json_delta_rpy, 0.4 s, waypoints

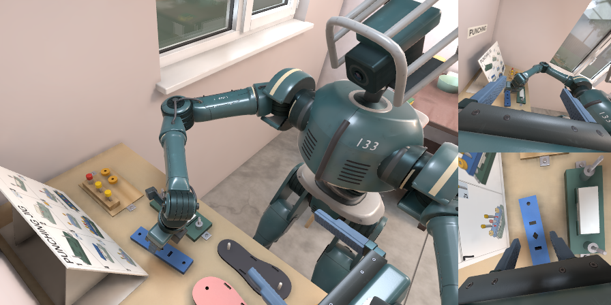R 502 -209 62, 8 -31 -95, -96 -27 1, 60. L 497 123 443, -13 -98 -18, -96 8 27, 110. Base. Camera 722 197 782, -56 -51 -66, -73 68 9

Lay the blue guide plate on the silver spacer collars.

{"right": {"position": {"x": -0.1, "y": -1.1, "z": -10.2}, "rotation": {"roll": 0.0, "pitch": -0.1, "yaw": 0.0}}, "left": {"position": {"x": -0.4, "y": 0.0, "z": 0.3}}, "base": {"forward": -0.3, "left": 0.0, "turn_left": 0.0}}
